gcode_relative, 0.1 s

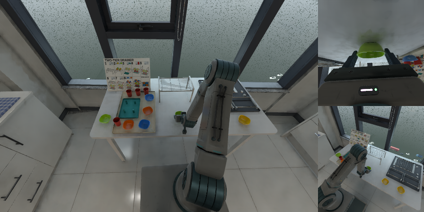R 555 -58 32, 71 0 -71, 0 100 0, 81. Base. Camera 2 145 792, 66 -4 -75, -6 -100 0

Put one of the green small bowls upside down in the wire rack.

G91 G1 X0.1 Y0.1 Z3.3 A0.0 B0.0 C0.0 S78.3
